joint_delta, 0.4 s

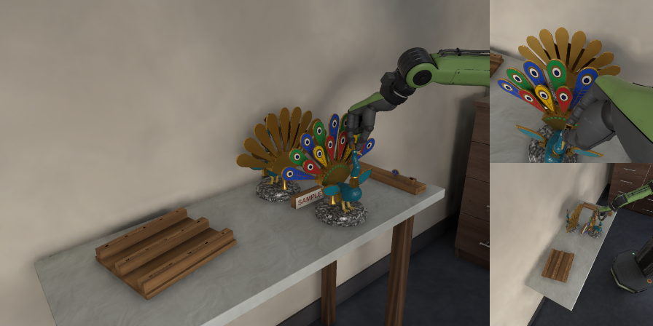R joints -19 27 118 -67 71, 396 -305 991, 19 21 -96, 66 -75 -3, 0, tips 15 39 124, 16 57 125, 7 45 64, -10 42 56. Torso joints 927. Base. Camera 482 633 1317, 19 -91 -37, -98 -18 -6

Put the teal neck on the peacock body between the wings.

R500498493507499501t502507498i502492497m500500500r500501500 B500500500
